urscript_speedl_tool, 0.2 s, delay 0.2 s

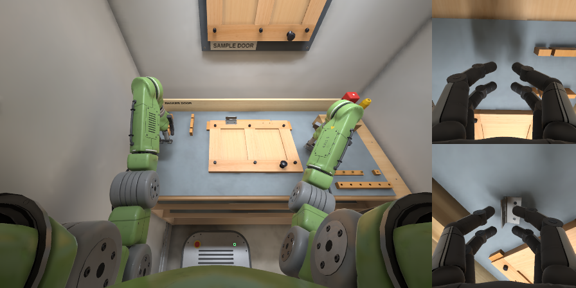R 471 620 426, 21 95 21, -68 30 -67, 26, tips 19 -21 146, 18 21 146, -18 21 146, -18 -20 146. L -220 582 430, 0 100 0, 0 0 100, 22, tips 19 19 146, 18 -19 147, -18 -20 147, -18 20 146. Base. Head 0 56. Camera 684, 0 83 56, 100 0 0

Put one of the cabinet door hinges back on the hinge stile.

speedl(in_tool([0.001, -0.034, 0.002, -0.52, -0.01, 0.00]), a=5) # right
rq_move(202) # right
set_thumb([0.000, 0.000, 0.000]) # right
set_index([0.000, 0.000, 0.000]) # right
set_middle([0.000, 0.000, 0.000]) # right
set_ring([0.000, 0.000, 0.000]) # right
speedl(in_tool([-0.002, 0.001, 0.000, 0.00, 0.00, 0.00]), a=5) # left
rq_move(209) # left
set_thumb([0.000, 0.000, 0.000]) # left
set_index([0.000, 0.000, 0.000]) # left
set_middle([0.000, 0.000, 0.000]) # left
set_ring([0.000, 0.000, 0.000]) # left
set_base([0.000, 0.000, 0.00])
set_head([0.00, 0.00])
